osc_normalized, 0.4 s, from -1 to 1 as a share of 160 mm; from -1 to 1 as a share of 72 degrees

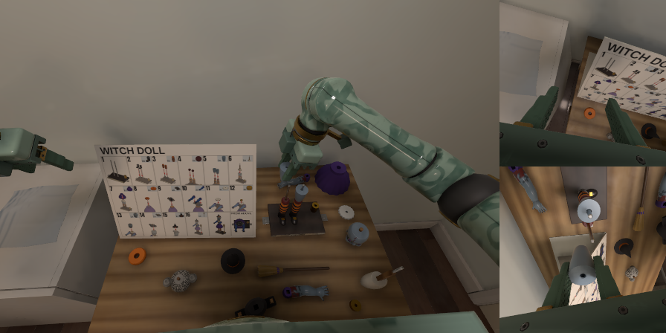R 453 -113 235, -2 25 -97, -100 -9 0, 30. L 426 395 324, 35 -1 -94, 1 -100 1, 67. Base. Head -3 52. Camera 123 -4 680, 61 -4 -79, -6 -100 0

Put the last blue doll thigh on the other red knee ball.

[-0.080, -0.020, 0.014, 0.000, -0.002, 0.040, 0.62, 0.000, 0.000, 0.000, 0.000, 0.000, 0.000, -0.22, 0.000, 0.000, 0.000, 0.000, 0.000]
